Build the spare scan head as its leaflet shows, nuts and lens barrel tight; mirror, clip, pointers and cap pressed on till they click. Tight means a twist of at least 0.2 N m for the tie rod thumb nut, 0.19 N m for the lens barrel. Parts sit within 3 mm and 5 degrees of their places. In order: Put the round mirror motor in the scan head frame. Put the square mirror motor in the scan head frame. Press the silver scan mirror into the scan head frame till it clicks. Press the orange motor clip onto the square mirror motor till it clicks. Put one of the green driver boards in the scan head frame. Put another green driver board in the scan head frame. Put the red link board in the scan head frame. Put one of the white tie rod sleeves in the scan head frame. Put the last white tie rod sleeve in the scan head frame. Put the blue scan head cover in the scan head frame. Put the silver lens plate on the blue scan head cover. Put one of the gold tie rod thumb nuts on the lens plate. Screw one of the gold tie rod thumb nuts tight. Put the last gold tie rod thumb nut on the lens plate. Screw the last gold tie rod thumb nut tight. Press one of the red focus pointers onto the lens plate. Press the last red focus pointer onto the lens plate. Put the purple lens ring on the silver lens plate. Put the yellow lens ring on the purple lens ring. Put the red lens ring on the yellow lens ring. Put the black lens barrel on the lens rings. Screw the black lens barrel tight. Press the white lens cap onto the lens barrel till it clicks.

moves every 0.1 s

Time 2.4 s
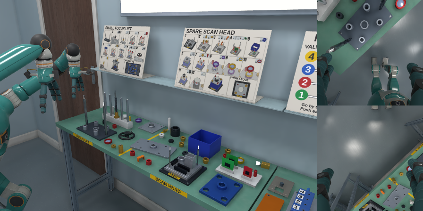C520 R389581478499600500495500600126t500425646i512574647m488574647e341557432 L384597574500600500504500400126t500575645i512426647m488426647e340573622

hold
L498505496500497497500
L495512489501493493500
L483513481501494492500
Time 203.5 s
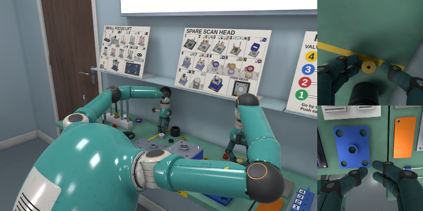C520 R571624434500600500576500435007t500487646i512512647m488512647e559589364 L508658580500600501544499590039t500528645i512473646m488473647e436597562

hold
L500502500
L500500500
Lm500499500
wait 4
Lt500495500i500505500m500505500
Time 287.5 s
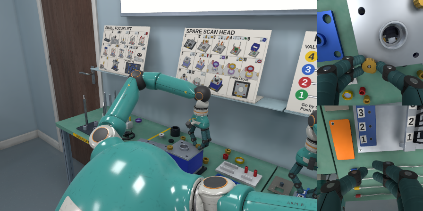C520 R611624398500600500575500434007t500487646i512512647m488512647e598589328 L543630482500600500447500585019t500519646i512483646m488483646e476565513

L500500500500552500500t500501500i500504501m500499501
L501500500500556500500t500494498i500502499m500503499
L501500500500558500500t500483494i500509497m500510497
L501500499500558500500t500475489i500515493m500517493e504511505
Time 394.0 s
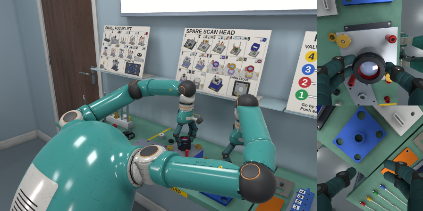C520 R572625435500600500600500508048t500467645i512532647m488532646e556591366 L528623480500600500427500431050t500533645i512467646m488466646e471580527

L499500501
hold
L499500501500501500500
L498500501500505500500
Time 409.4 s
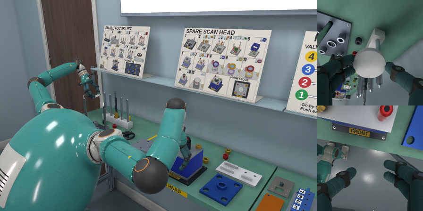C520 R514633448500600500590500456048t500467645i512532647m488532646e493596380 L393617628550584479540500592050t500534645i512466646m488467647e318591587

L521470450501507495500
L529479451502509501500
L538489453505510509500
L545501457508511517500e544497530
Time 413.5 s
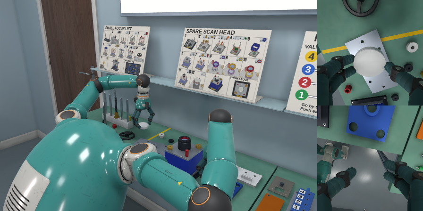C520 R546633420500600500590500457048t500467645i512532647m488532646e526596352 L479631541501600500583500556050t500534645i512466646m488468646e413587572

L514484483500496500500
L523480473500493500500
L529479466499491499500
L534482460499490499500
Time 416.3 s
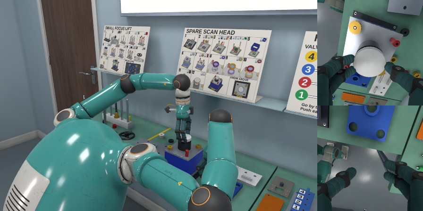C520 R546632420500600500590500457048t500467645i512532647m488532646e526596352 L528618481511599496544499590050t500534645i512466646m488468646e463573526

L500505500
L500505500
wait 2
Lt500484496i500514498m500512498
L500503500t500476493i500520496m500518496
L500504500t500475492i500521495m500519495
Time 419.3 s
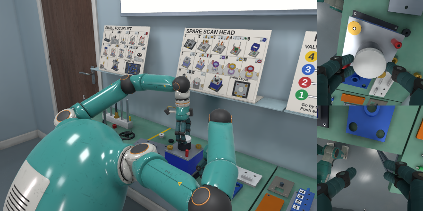C520 R546633420500600500590500457048t500467645i512532647m488532646e526596352 L528620481511599496544499590056t500537645i512463646m488465646e463574527

Lt500515500i500486500m500483500
Lt500513500i500488500m500485500
Lm500491500
hold
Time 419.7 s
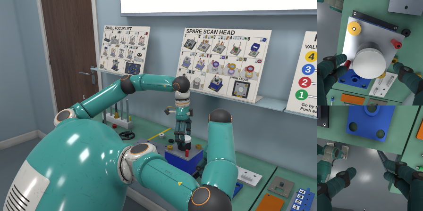C520 R546632420500600500590500457048t500467645i512532647m488532646e526596352 L528620481511599496544499590083t500551645i512451646m488451647e463574527

hold
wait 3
L500495500
L498484500
L490476501501500501500
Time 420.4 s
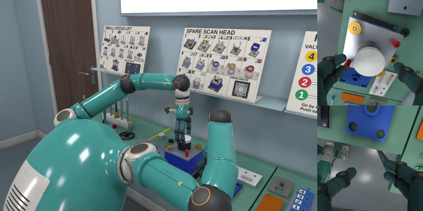C520 R546633420500600500590500457048t500467645i512532647m488532646e526596352 L528618481511599496544499590083t500551645i512451646m488451647e462572527

L472477504501500503500
L456481507501500504500
L446482509501500504500
L442481509501500505500
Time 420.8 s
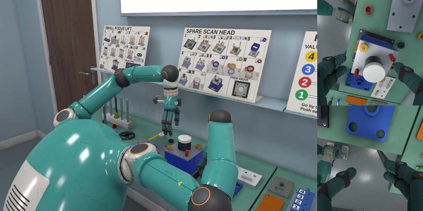C520 R546633420500600500590500457048t500467645i512532647m488532646e526596352 L511608484507600498544499590083t500551645i512451646m488451647e454566534

L442482509502500505500
L447483509502500505500
L457486507501500504500
L470490505500500503500
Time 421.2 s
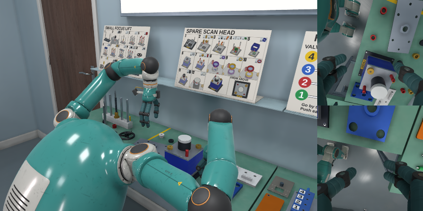C520 R546632420500600500590500457048t500467645i512532647m488532646e526596351 L491601488502600500544499590083t500551645i512451646m488451647e441561543

L485496502
L496499500500500502500
hold
hold
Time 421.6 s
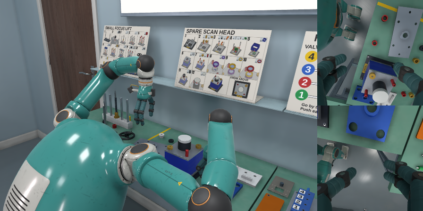C520 R546633420500600500590500457048t500467645i512532647m488532646e526596352 L485600488500600500544500590083t500551645i512451646m488451647e440560544

hold
hold
hold
hold
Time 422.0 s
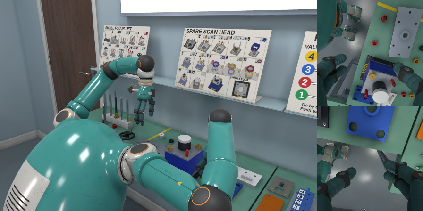C520 R546632420500600500590500457048t500467645i512532647m488532646e526596352 L485600488499600500544500590083t500551645i512451646m488451647e440560544

hold
hold
hold
hold
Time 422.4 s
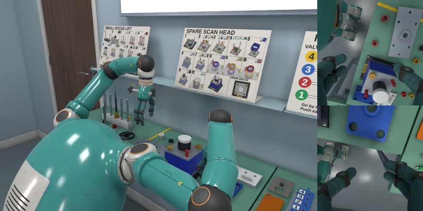C520 R546632420500600500590500457048t500467645i512532647m488532646e526596352 L485600488499600500544500590083t500551645i512451646m488451647e440560544

done
